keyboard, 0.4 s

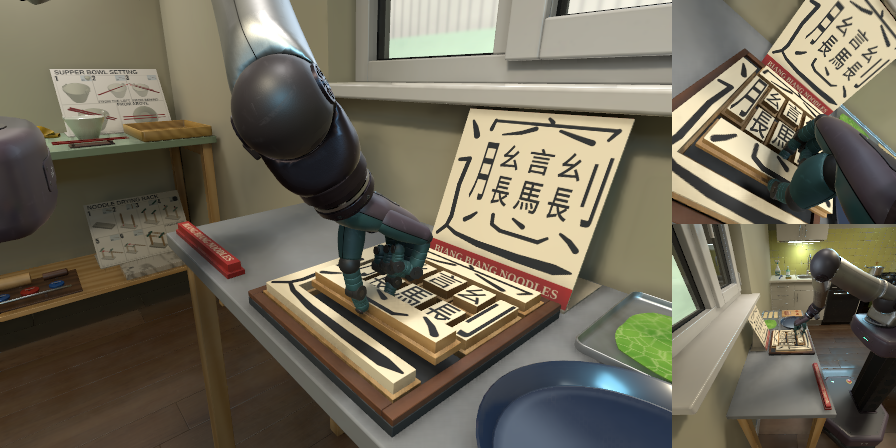R 43 230 396, 1 100 -2, 80 0 60, 15, tips 15 26 125, 16 66 126, 7 45 63, -10 43 56, -22 41 51. Base. Camera 288, 0 35 94, 100 1 0

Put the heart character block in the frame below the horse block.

> a1 f14 w3 k1 l1 x15 thumb 2 0 0 index 0 1 0
